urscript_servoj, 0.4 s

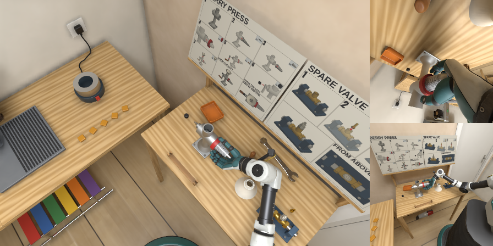R joints 30 23 79 -113 78 -47, 600 -153 980, 65 76 1, -13 12 -99, 68, tips 16 5 125, 21 88 126, 5 89 126, -13 86 122, -27 87 109. Torso joints 348. Base. Camera 183 -70 1968, 45 6 -89, 12 -99 0
servoj([0.5155, 0.3982, 1.3745, -1.9674, 1.3679, -0.8118])
rq_move(74)
set_thumb([0.016, 0.005, 0.125])
set_index([0.021, 0.088, 0.126])
set_middle([0.005, 0.089, 0.126])
set_ring([-0.013, 0.086, 0.122])
set_little([-0.027, 0.087, 0.109])
set_torso([0.348])
set_base([0.000, 0.000, 0.0000])

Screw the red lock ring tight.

servoj([0.3064, 0.3772, 1.6845, -2.3559, 0.9283, -1.2281])
rq_move(77)
set_thumb([0.015, 0.006, 0.125])
set_middle([0.004, 0.088, 0.126])
set_ring([-0.013, 0.088, 0.122])
set_little([-0.027, 0.088, 0.109])
set_base([0.000, 0.000, 0.0005])
